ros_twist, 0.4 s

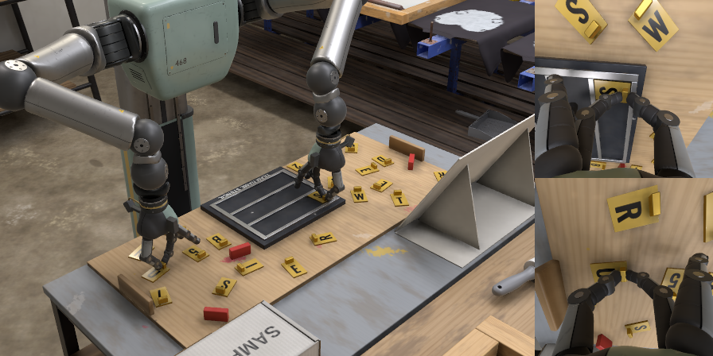R 451 -374 34, -1 1 -100, -23 97 1, 3, tips 0 -12 144, 23 94 136, 0 9 146, -23 96 135. L 530 71 51, -5 0 -100, 100 -1 -5, 2, tips 0 12 144, 23 -89 140, 0 -8 147, -23 -79 145. Base. Camera 1558 -1018 987, -65 57 -51, 67 74 -3

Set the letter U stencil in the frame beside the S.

right_twist: {linear: {x: 0.000, y: 0.002, z: 0.058}, angular: {x: 0.00, y: -0.02, z: 0.00}}
right_gripper: {position: 0.000}
right_thumb: {thumb_x: 0.000, thumb_y: 0.000, thumb_z: 0.000}
right_index: {index_x: 0.000, index_y: -0.009, index_z: 0.007}
right_middle: {middle_x: 0.000, middle_y: 0.000, middle_z: 0.000}
right_ring: {ring_x: 0.000, ring_y: -0.022, ring_z: 0.012}
left_twist: {linear: {x: 0.000, y: 0.003, z: -0.003}, angular: {x: 0.00, y: 0.00, z: 0.00}}
left_gripper: {position: 0.004}
left_thumb: {thumb_x: 0.000, thumb_y: 0.052, thumb_z: 0.025}
left_index: {index_x: 0.000, index_y: 0.000, index_z: 0.000}
left_middle: {middle_x: 0.000, middle_y: -0.080, middle_z: 0.048}
left_ring: {ring_x: 0.000, ring_y: 0.000, ring_z: 0.000}
cmd_vel: {linear: {x: 0.000, y: 0.000}, angular: {z: 0.000}}
